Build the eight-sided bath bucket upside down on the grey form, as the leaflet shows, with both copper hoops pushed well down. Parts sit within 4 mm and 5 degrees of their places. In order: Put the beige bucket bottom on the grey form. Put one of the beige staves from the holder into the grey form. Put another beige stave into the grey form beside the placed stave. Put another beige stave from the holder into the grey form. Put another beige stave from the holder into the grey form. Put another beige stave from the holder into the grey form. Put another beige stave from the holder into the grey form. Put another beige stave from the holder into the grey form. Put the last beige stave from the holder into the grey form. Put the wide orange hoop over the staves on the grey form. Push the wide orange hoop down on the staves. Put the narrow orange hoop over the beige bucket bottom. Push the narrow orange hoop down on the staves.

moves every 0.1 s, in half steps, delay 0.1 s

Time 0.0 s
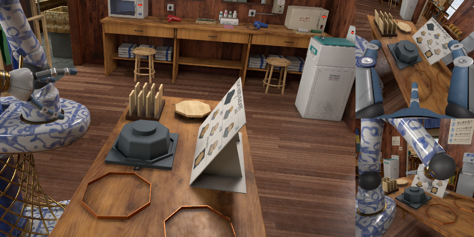C527 R416592468573534559562505421142t500418647i571541647m429541647e369521496

hold
B501504500
B505516500
B510531500
B513543500
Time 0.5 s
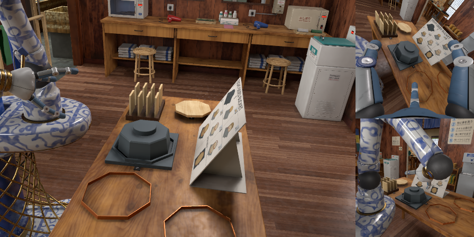C527 R417592472573534559562506421142t500418647i571541647m429541647e369521499

B515551499
B516554499
B516551500
B514543500
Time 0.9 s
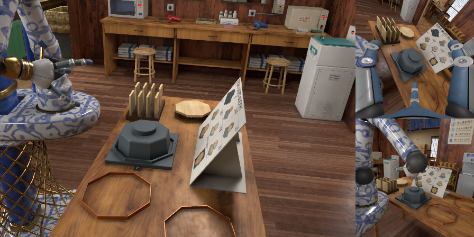C527 R423592494573535559561505421142t500418647i571541647m429541647e374521519

B510530500
B504515500
hold
hold
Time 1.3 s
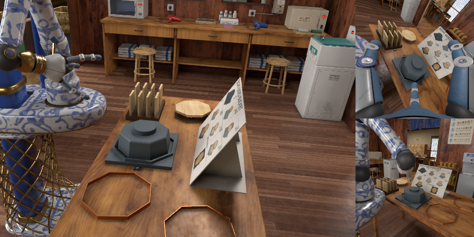C527 R426592506573535559561505421142t500418647i571541647m429541647e378521533

hold
hold
hold
hold
Rt500499500
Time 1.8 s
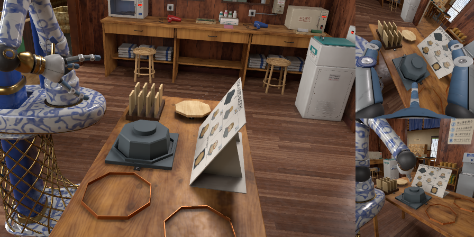C527 R425592505573534559561505421142t500418647i571541647m429541647e378521533

Rt500494497i506503497m494503497
Rt500484490i514508491m486508491
Rt500478484i521512485m479512485
Rt500479484i519511485m481511485
Rt500488489
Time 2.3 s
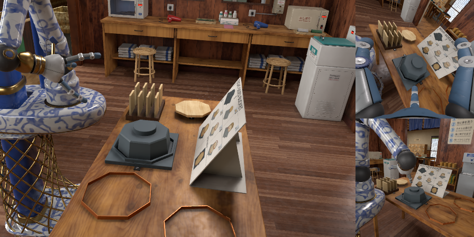C527 R426592505573534559561505421142t500403637i583548639m417548639e378521533

Rt500495495
hold
hold
hold
R503502503500498503500
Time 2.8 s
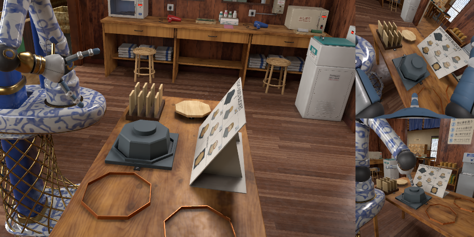C527 R426592505573534559561505421142t500391627i595555629m405555629e378521533

R508506506500494506500
R516512512498490510500
R522518518497486514500
R527524524496482520500e527498503
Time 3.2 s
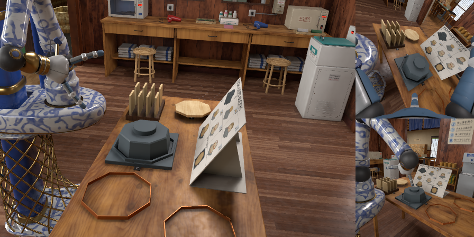C527 R428594507568539563565508425142t500391627i595555629m405555629e379521533

R533530527492478524500e534498504
R537534531489474526500e536498507
R538536536486472529500e536496510
R538538539482470530500e539496516
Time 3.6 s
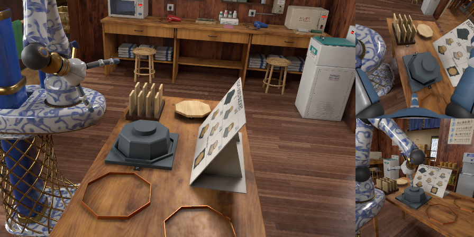C527 R434602513548553570575517436142t500391627i595555629m405555629e385521533

R541538539476468530500e540496520
R542536540472466528500e539496524
R544534539469466526500e537496529
R546532539465466521500e535496533
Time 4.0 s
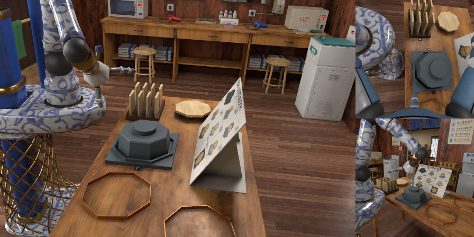C527 R442610522517573567584524452142t500391627i595555629m405555629e394520537

R549528539461466517500e531496537
R552522542461466511500e525496539
R555516542462466505500e519496539
R556512544462468500500e517496539
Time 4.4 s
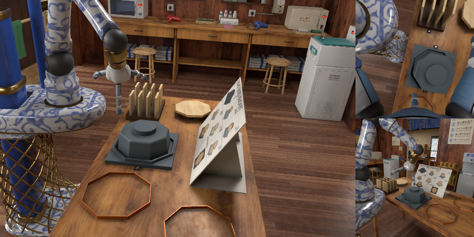C527 R452617529493589546592524468142t500391627i595555629m405555629e401519544

R559506547463470496500e511496539
R559502549468470491500e507498537
R556498552472472487500e503498533
R550496552477474486500e500498530
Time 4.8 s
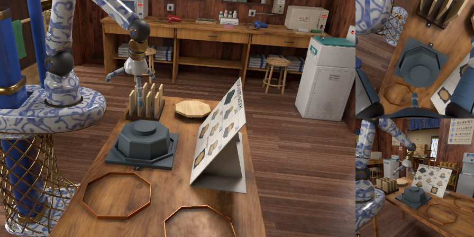C527 R464618539489597519598514485142t500391627i595555629m405555629e404519552

R544494552479478486500e499498525
R539492546484480488500e498498521
R532492541486484488500
R524494532491488490500
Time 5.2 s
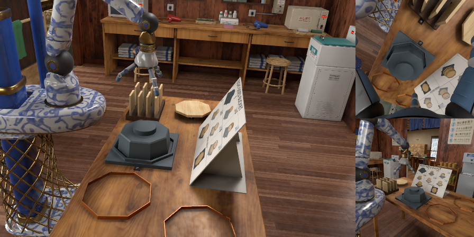C527 R474617548496600504600504500142t500391627i595555629m405555629e404518557

R515496522496492493500
R508496512499496496500
hold
hold
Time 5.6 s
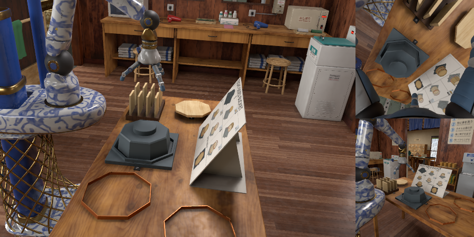C527 R477616553500600500600500505142t500391627i595555629m405555629e403518559

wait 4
R500500500
hold
hold
R512506510
R526512525
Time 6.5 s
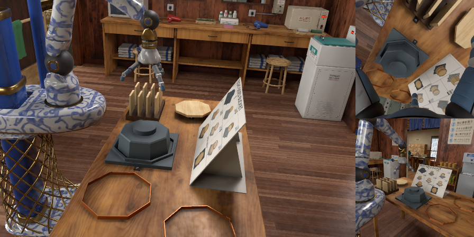C527 R477616553500600500600500505142t500391627i595555629m405555629e403518559

R550524546
R569532564
R583538573
R586540579e588540528
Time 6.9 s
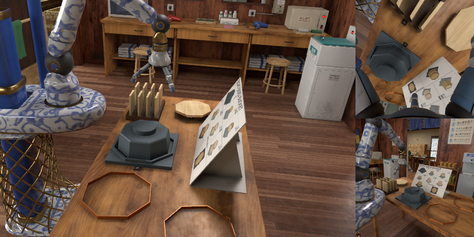C527 R489622563500600500600500505142t500391627i595555629m405555629e414521560

R587542580
R587542580
R587540578
R587540578
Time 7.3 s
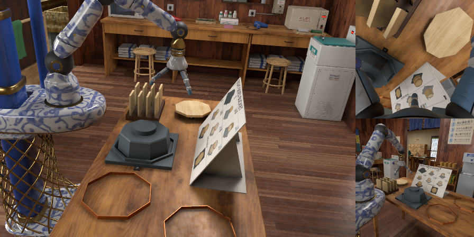C527 R507631580499600500600501505142t500391627i595555629m405555629e433532566

R584544577
R579550572
R563562557
R545572540
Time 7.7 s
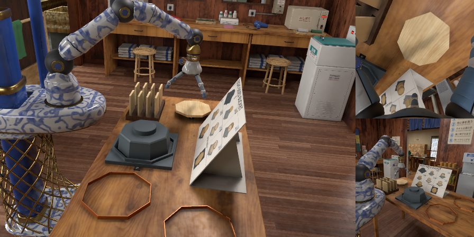C527 R525641596499600500600501505142t500391627i595555629m405555629e449548575

R526560522
R511538509
R504516502500500500500
hold
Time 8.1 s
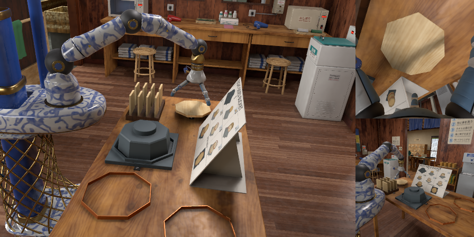C527 R529652600500600500600500505142t500391627i595555629m405555629e456559579

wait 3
R500500500
hold
hold
R499510499500498500500
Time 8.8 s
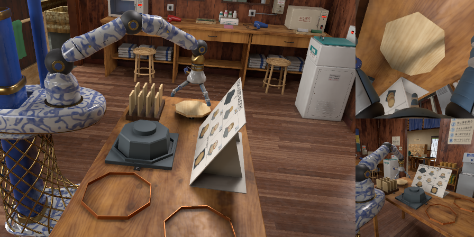C527 R529652600499600500600501505142t500391627i595555629m405555629e456560579

R497522500
R497540500
R497552500501498499500t500503502i497498502m503498502
R499552501t500508507i492495506m508495506
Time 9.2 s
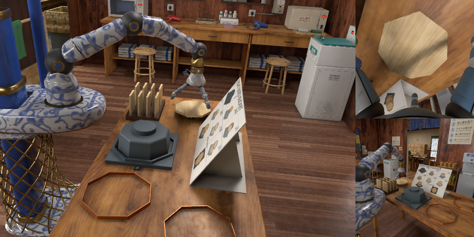C527 R529657600499600500600501506142t500391627i595555629m405555629e457562579

R500544500t500512510i489494508m511494508
R500530500t500512509i489494508m511494508
R500516500t500512509i491495507m509495507
Rt500510507
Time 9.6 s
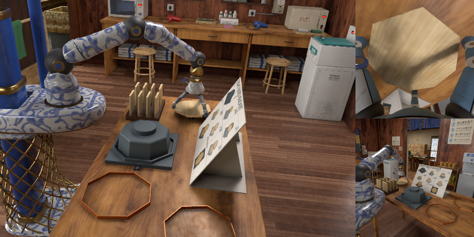C527 R529666600500600500600500507142t500402636i585549637m415549637e459566579

Rt500501500i495497503m505497503
R500504500t500508503i484490508m516490508
Rt500517506i473483510m528483510
Rt500521508i470482511m530482511
Ri471483510
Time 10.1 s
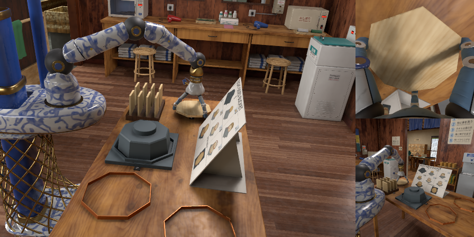C527 R529667600500600501600500507142t500405638i580547639m420547639e459566579

R497502500
R499496499i472483510m528483510
R497484497
R495458491
R488432484500502500500
R481412471
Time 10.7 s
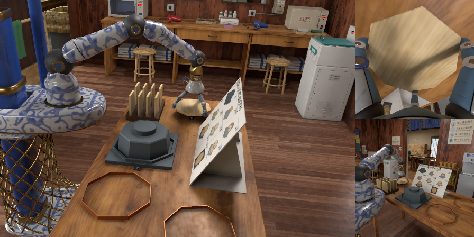C527 R528663599500600501600500507142t500405638i580546640m420546639e458563579

R476402459500502500500
R468410448499504501500
R462426440499504501500
R454452426499504501500t500521508i473483510m527483510
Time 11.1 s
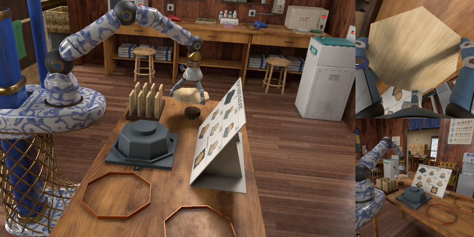C527 R523644591500600501600500505142t500405638i580546640m420546639e450549573

R446476411500506500500
R442492404500506500500
R441496402499506501500
R439498404500506503500
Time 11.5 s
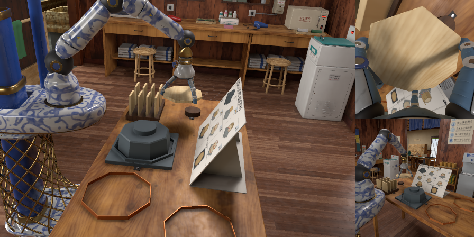C527 R513638574501600500600499501142t500405638i580546640m420546639e440537565

R439500404500506503500
R441502402499506501500i474482510m526482510
R441502402499506501500
R439504401499506501500
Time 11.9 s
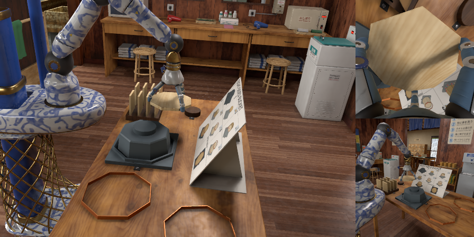C527 R500638553501600500600499497142t500405638i580546640m420546639e431530557

R441506402499506501500
R442508404499506501500
R442510404500506500500
R446510411500506500500
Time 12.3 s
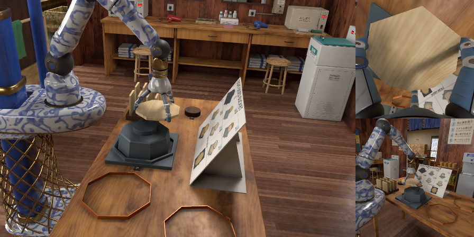C527 R487639532501600500600499492142t500405638i580546640m420546639e424527550

R452512424
R468514450499502501500
R484512474
R495506491t500522509i475482510m525482510
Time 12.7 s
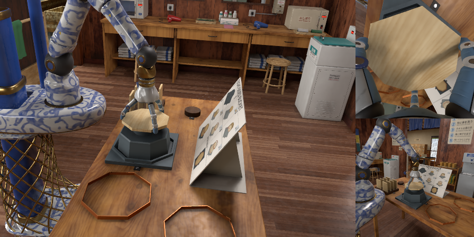C527 R477642517501600500599499490142t500405638i580546640m420546639e421526545

hold
hold
hold
hold
hold
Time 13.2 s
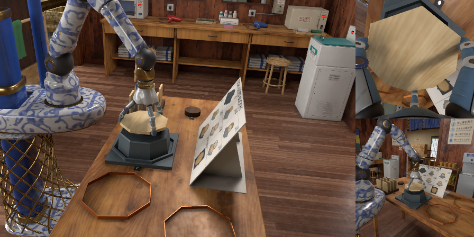C527 R476643515501600500599499489142t500405638i581546640m420546640e421526544

hold
R500502500
R501506499501502501500t500524509i476482509m524482509
R503512500503502500500
R501514501
R500510500
